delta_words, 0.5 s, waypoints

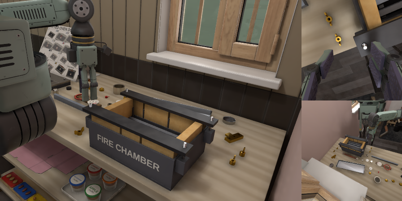R -189 283 681, -1 100 0, 53 1 -85, 58. Base. Camera 463, 2 41 91, 100 -6 0

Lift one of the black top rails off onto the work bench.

R right 94 up 11 near 70 cw 41 open 3 B500500500
